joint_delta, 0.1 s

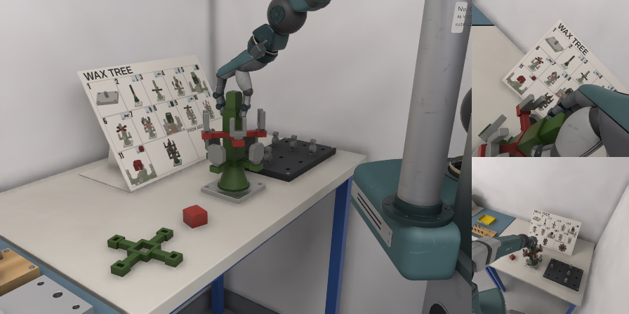R joints -51 9 121 13 -1, 368 398 991, 2 1 -100, 63 78 2, 32, tips 15 23 125, 21 70 125, 4 70 125. Torso joints 580. Base. Camera -572 439 1220, 94 -5 -34, -5 -100 1

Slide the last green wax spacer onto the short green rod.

R500500501499500502t500498500i500502500m500502500 B500500500
